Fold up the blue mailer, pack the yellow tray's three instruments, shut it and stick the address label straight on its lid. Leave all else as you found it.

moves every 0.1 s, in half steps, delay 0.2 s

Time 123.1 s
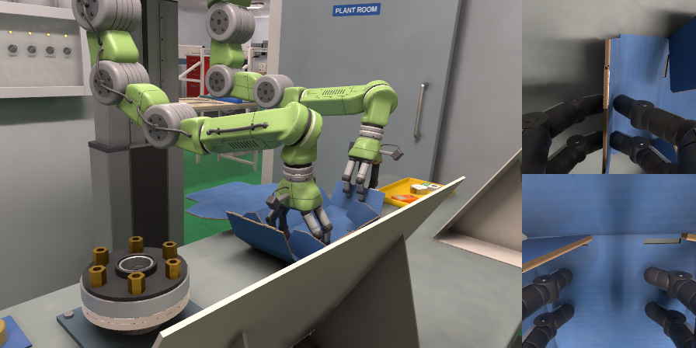C517 R521599449508599508423501564062t519461646i518538644m482542646r482458647e448545479 L561588501485597481439476425001t518509643i518492642m482492642r482508642e506529554

L477458468520500484500r500492497
L474460465520500484500t500497499m500507497
L471464462520500484500
L470468460518500485500
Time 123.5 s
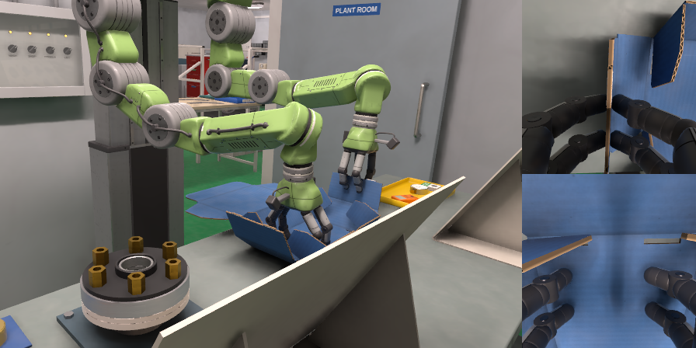C517 R521599449508599508423501564062t519461646i518538644m482542646r482458647e448545479 L558580497495600493437491423000t518508644i518493643m482493643r482508643e503526550

L467476457519500487500
L466480455517502487500i500506498
L467484457515500488500
L473488463513500489500
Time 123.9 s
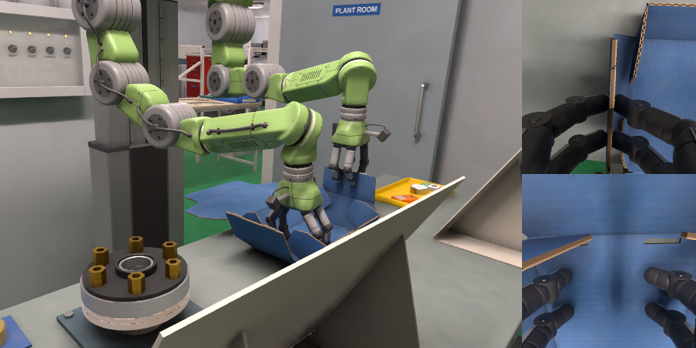C517 R521599449508599508423501564062t519461646i518538644m482542646r482458647e448545479 L551574489505600506437508423000t518509644i518493643m482493643r482508643e499522544

L483492477m500508496
hold
hold
hold
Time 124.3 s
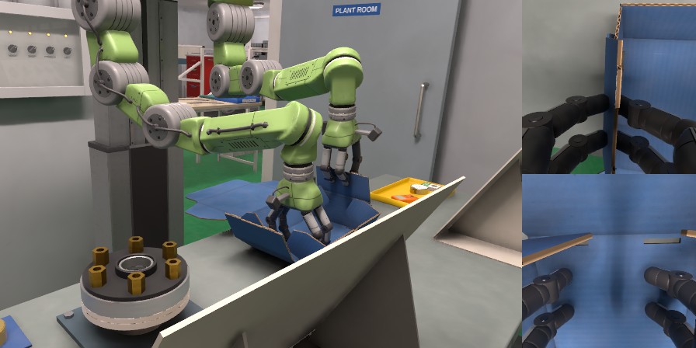C517 R521599449508599508423501564062t519461646i518539644m482542646r482458647e448545479 L547573483511598513438518424000t518509644i518493643m482493643r482508644e497520538

Lt500492496i500513494m500515493r500484492
L502500499t500491496i500514493m500516492r500483491
Lt500494497i500509496m500511495r500488494
L504500499499500503500t500497499i500505498m500507497r500492497
L504498499t500499499i500502499m500502499r500497499
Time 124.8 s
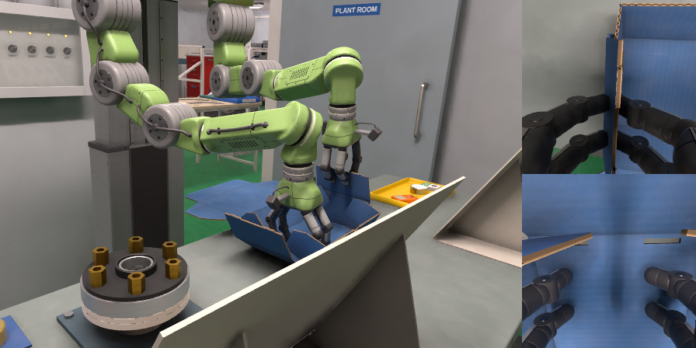C517 R521599449508599508423501564062t519461646i518539644m482542646r482458647e448545479 L547573484511599513438517424000t518508643i518494643m482494643r482508643e497520538

Lt500501500i500500499m500500499r500500499
L503498501498500501500i500499500m500499500r500501500
Li500501500m500501500r500499500
L503502501499500503500i500500499m500500499r500500499
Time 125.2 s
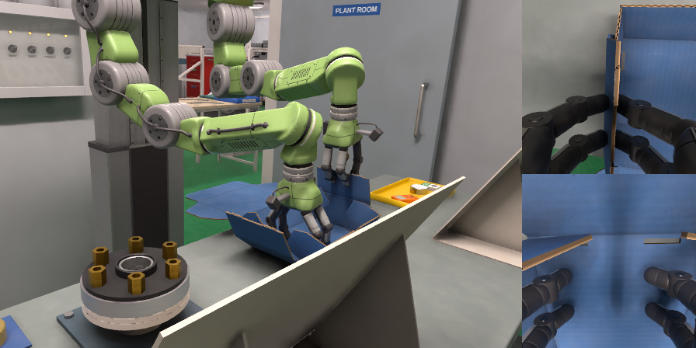C517 R521599449508599508423501564062t519461646i518538644m482542646r482458647e448545479 L547573484510599512438516424001t518510644i518493643m482492644r482509644e498520538

L503502501499500503500t500502500i500499500m500499500r500502500
L503496503497500503500t500510501i500489501m500489501r500511501
L507486506492500507500t500505502i500492502m500492502r500506502
L514466516482500515500t500509502i500489502m500489502r500510502
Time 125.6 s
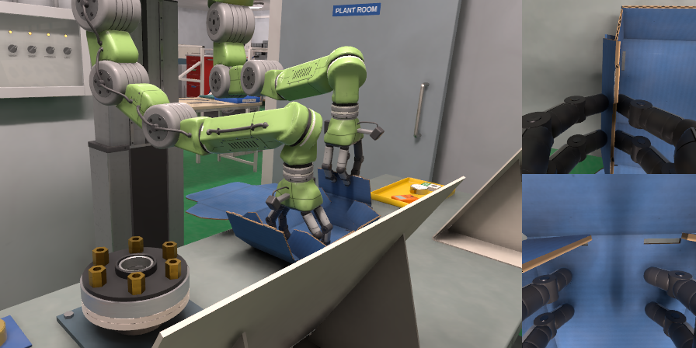C517 R521599449508599508423501564062t519461646i518538644m482542646r482458647e448545479 L548572484509599511437514423003t518510644i518492643m482491644r482510644e498520539

L524448525472500523500t500508501i500491501m500492501r500508501e523494534
Re490508502 L525444527471500526500i500493501m500493501r500507501e529502532
L521454522474500522500e530504523
L514472510486500514500t500502501i500498501r500503501e518498515
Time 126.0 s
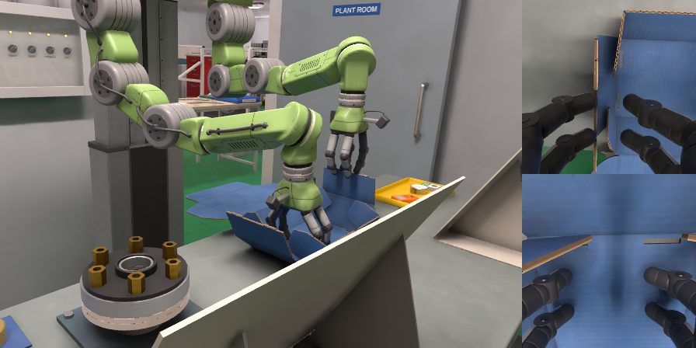C517 R521599449508599508423501564062t519461646i518538644m482542646r482458647e448545479 L550566487500600499437499423026t518521646i518479645m482479646r482521646e500518544

L505494502496500506500r500502500e508500505
Lm500499500e503500501
Li500499500
L501502497500500500500
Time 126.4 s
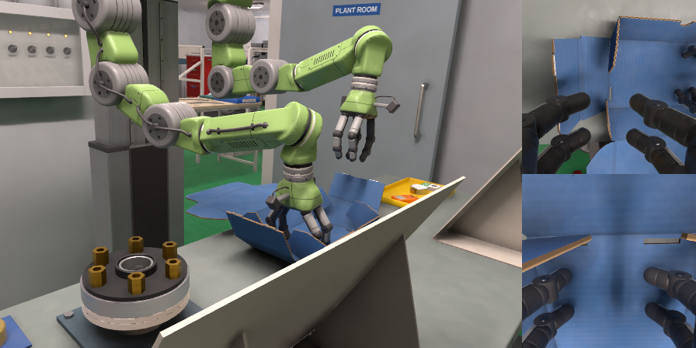C517 R521599449508599508423501564062t519461646i518538644m482542646r482458647e448545479 L553559490489599486438483424034t518526647i518475646m482475646r482525647e504519547

hold
L492506501500500494500t500502500i500498500m500498500r500502500
L476512505501500485500i500498500
Re492510501 L454522513500498472500i500498500m500498500r500502500e432558536
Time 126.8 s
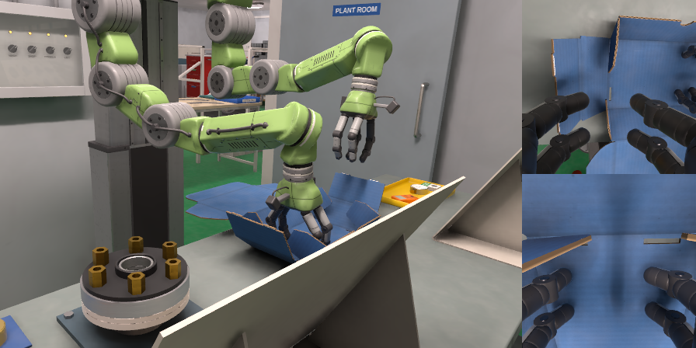C517 R521599449508599508423501564062t519461646i518538644m482542646r482458647e448545479 L553559490490599486438483424035t518526647i518474646m482475646r482526647e504519547

L437532519497496458500
L432542523494496455500
L440550522486498463500
L452560520483498470500
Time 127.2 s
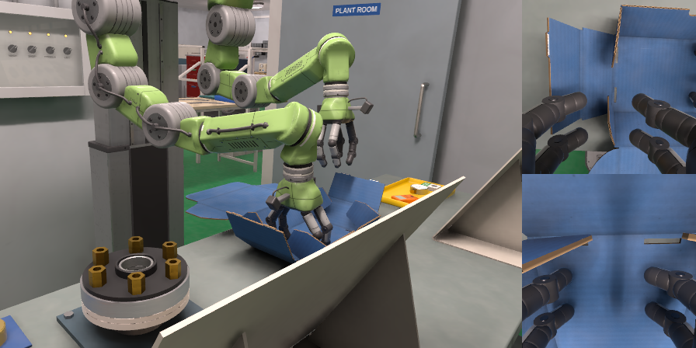C517 R521599449508599508423501564062t519461646i518538644m482542646r482458647e448544479 L543564494513598485437496423039t518528647i518472647m482473647r482528647e491530554

L459566517479500473500
L471562513482500479500t500499500i500501500m500501500r500499500
L483554506486500486500
L498548494492500490500t500498500i500502500r500498500
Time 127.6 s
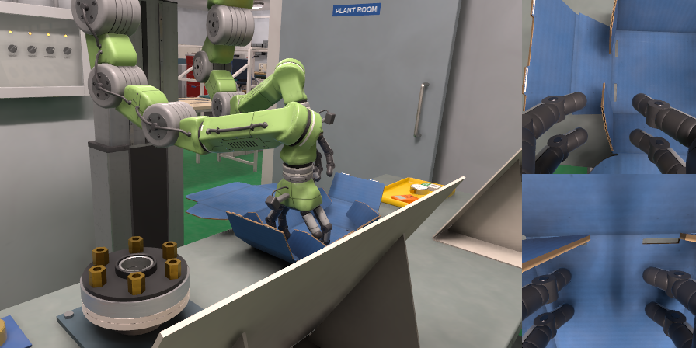C517 R521599449508599508423501564062t519460646i518538644m482542646r482458647e448544479 L533576498534590473437501422039t518528647i518472647m482472647r482528647e474544572

L512548485t500494498i500507498m500507498r500493498
L519546482t500497500i500504500m500504500r500496500
L520542484t500495499i500506499m500507499r500493499
L515532488t500500501i500499501m500499501r500501501
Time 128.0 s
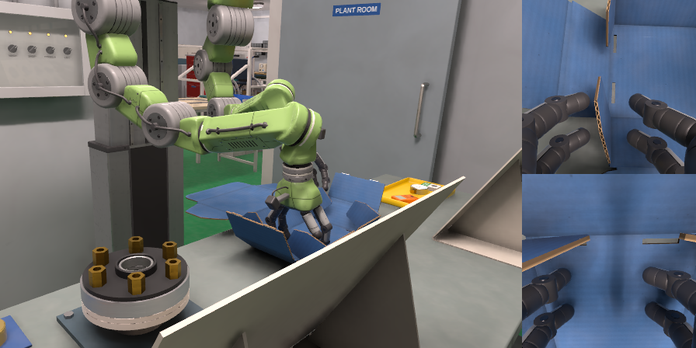C517 R521599449508599508423501564062t519460646i518537644m482542646r482458647e448544479 L533586497539586469437500422031t518523646i518476646m482476646r482524646e469550579

L510516492i500499501m500499501r500501501
hold
hold
hold
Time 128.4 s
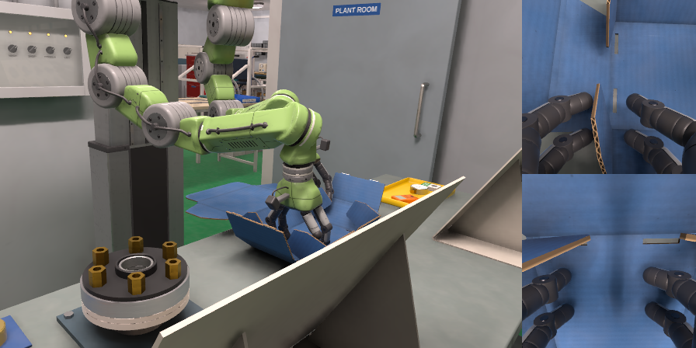C517 R521599449508599508423501564062t519460646i518538644m482542646r482458647e448544479 L536591495539587469437500422029t518523647i518477647m482477647r482523647e470551578

Lt500498499i500503499m500503499r500497499
Lt500494498i500508498m500508498r500492498
Lt500495500i500504500m500504500r500495500
Lt500495499i500508498m500508498r500492498
Lt500501501i500499501m500499501r500501501
Lt500497499i500505499m500505499r500495499
